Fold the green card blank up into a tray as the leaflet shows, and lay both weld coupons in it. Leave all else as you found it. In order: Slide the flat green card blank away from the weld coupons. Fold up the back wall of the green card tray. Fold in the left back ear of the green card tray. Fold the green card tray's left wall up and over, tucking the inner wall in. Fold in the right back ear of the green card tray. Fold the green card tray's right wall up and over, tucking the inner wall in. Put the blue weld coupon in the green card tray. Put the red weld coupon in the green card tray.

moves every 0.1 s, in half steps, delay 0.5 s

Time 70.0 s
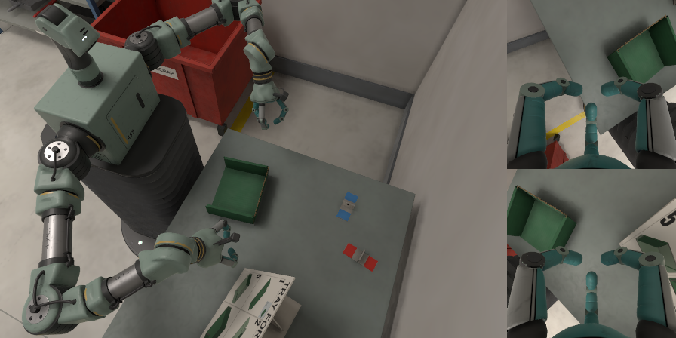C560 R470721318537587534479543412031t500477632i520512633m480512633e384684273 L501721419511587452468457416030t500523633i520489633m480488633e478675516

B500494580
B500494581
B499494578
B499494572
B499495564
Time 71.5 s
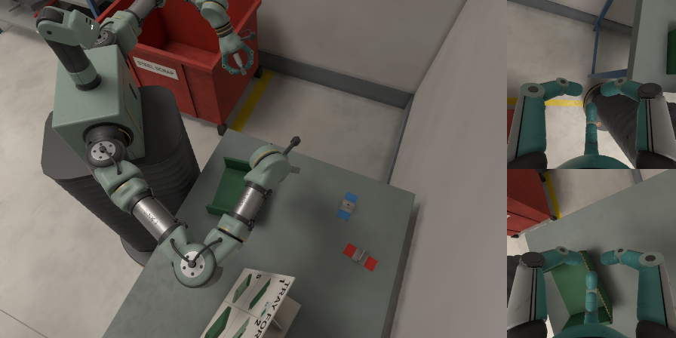C560 R507721378513587548529543415031t500477632i520512633m480512633e458684294 L480721481536587465518457412030t500523633i520489633m480488633e408675550

R551520461488526502500
R573528445481536503500m496502500
R578532441479538503500
R578530441477540503500
R578530439477540503500
R578528441480540501500
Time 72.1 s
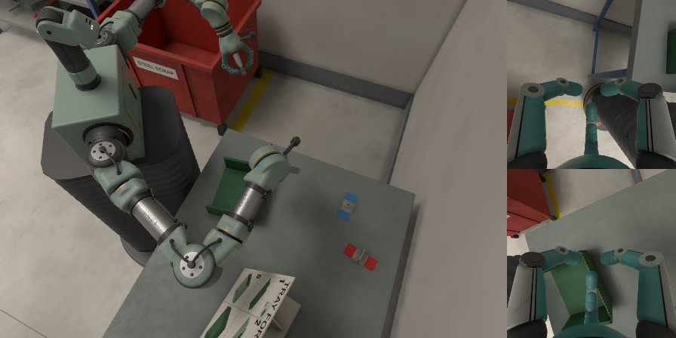C560 R508721378513587548528543414032t500476632i521512633m480512633e458684294 L480721480535587465518457411030t500523633i520489633m480488633e408675550

R578530441480540501500
R578532441480540501500
R578530441477540503500
R578530441477540503500
R578530441477540503500
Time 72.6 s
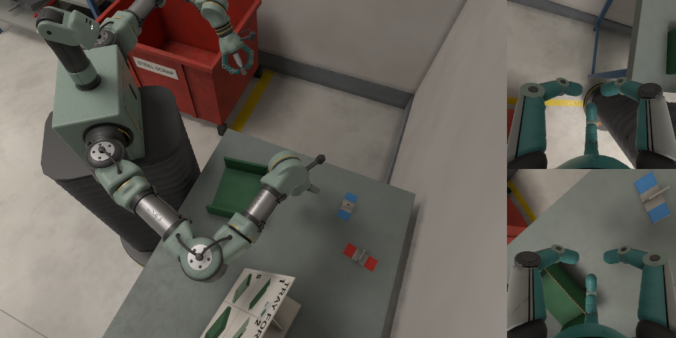C560 R525728365522593530502530405040t500472632i524514633m476514633e462683298 L480721480535587465518457411030t500523633i520489633m480488633e408675550

R580532442480540501500
R575530445480538501500
R553520462486526500500
hold
hold
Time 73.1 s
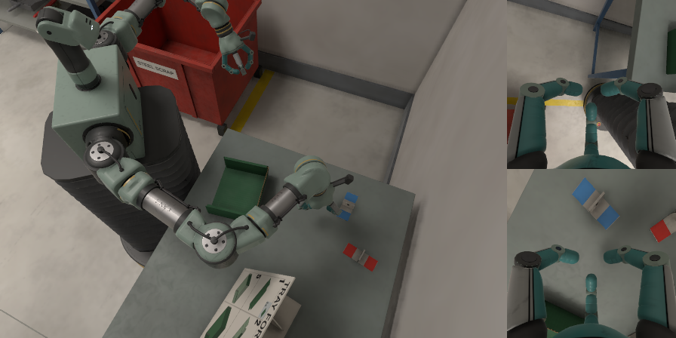C560 R542735352525596508473515405040t500472632i524514633m476514633e469682307 L480721480535587465518457411030t500523633i520489633m480488633e408675550

R496496499
hold
R500498502
R509498520
R518498541
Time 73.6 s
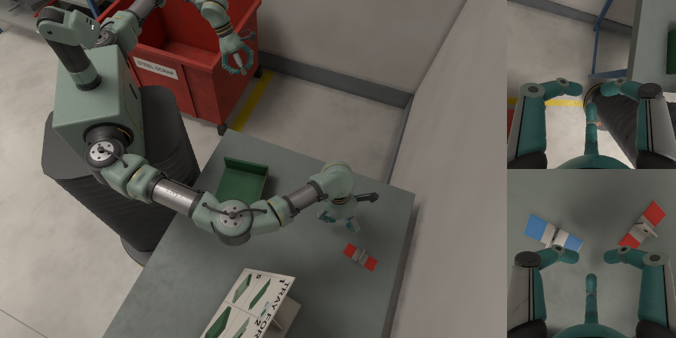C560 R556741342524597491452504412040t500472632i524514633m476514633e477683319 L480721480535587465518457411030t500523633i520489633m480488633e408675550

R526496557
R527496563
R529496561500498500500
R525496559
R518496539
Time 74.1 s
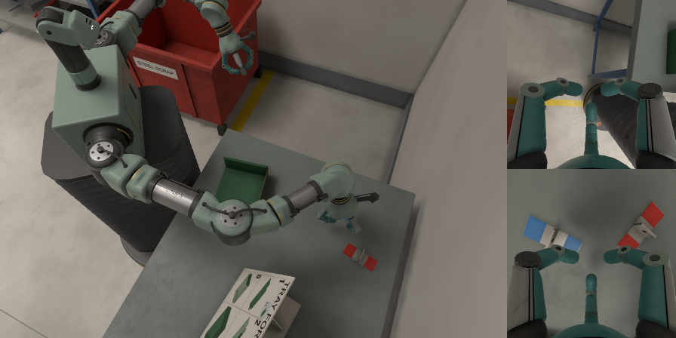C560 R556741341524597490451504413040t500472632i524514633m476514633e477683320 L480721480536587465518457411030t500523633i520489633m480488633e408675550

R507496521
hold
hold
hold
R496510497t500505500i496498500m504498500
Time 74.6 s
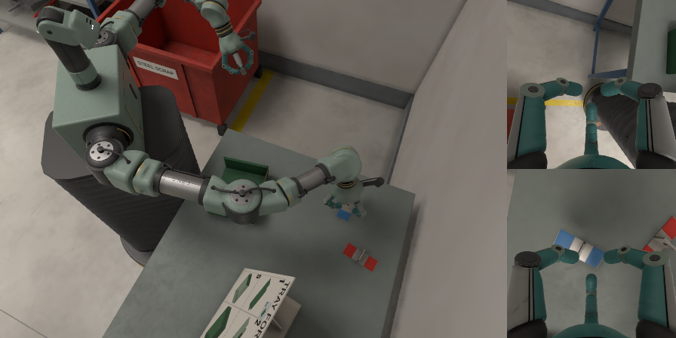C560 R563741354524597491452503412040t500472632i524514633m476514633e483683334 L480721480535587465518457411030t500523633i520489633m480488633e408675550

R498524500t500506500i495497500m505498500
R496536499m505498500
R498538502t500503500i495497500m505497500
R496532499t500502500i495497500m504497500
R496522499t500503500i495497500m504497500
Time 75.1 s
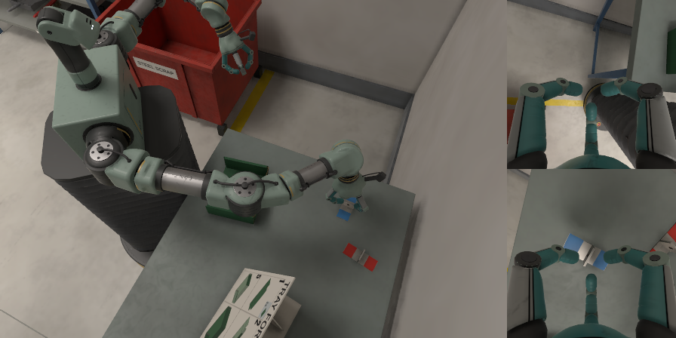C560 R564741357524597491452503412040t500472632i524514633m476514633e484682337 L479721480535587465518457411030t500523633i520489633m480488633e408675550

R496514497t500503500i495497500m505497500
R496508497t500504500i495497500m505497500
R496504497t500504500i495497500m505497500
R496502499t500504500i495497500m505497500
Rt500504500i495497499m505497499
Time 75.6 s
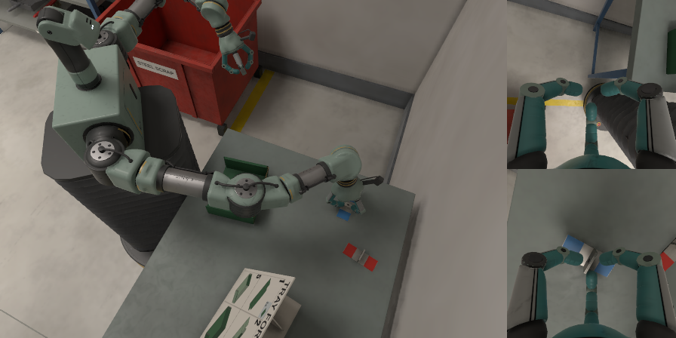C560 R564748357524597491452503412026t500478632i518510633m482510633e484686338 L480721480535587465518457412030t500523633i520489633m480488633e408675550

R496500499t500504500i495497499m505497499
Rt500505500i495497500m505497500
Rt500502500i496498500m504498500
Rt500502499i497498498m502499498
Rt500506495i492495492m508495492
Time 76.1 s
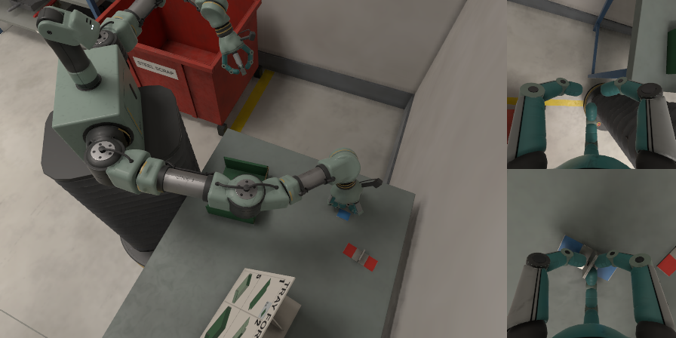C560 R564751357524597491452503412012t500483633i511506633m489506633e483688338 L480721480535587465518457411030t500523633i520489633m480488633e408675550

Rt500511492i487492487m513492487
R496494499t500512491i485491485m515491486
R496478501
R496458499i486491487
R498432500t500511493
R496418499
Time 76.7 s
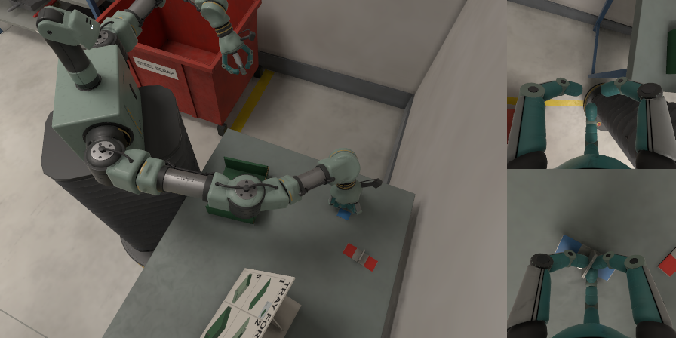C560 R564751357524597491452503412003t500487633i506504633m493504633e483688338 L480721480535587465518457412030t500523633i520489633m480488633e408675550

R496432501
hold
R496488499
hold
hold
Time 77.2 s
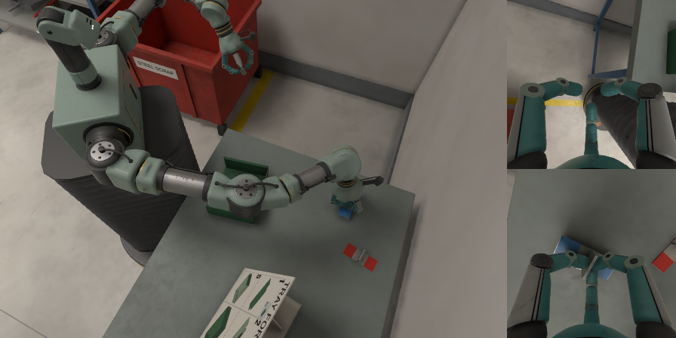C560 R564746357524597491452503412002t500488632i505504632m494504631e483685337 L480721480535587465518457411030t500523633i520489633m480488633e408675550

R465490505500498500500
R432484510498496500500
R397478512498494500500
R382476514498492500500
R374476517500490502500
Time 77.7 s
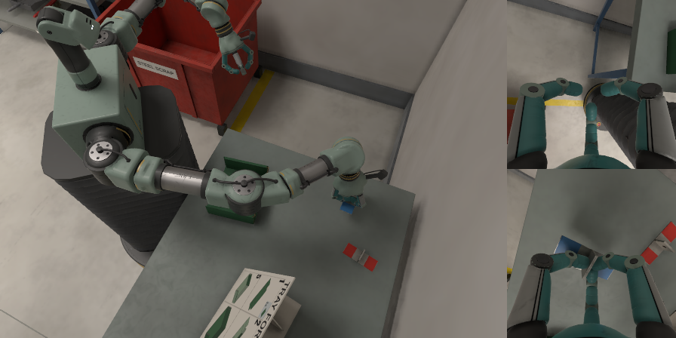C560 R564738357524597491452503412002t500488632i505504632m494504631e484680337 L480721480535587465518457412030t500523633i520489633m480488633e408675550

R374476519500490502500e464496432
R374478519500490502500
R374478519500490502500
R372476518500490502500
R372476518500490502500
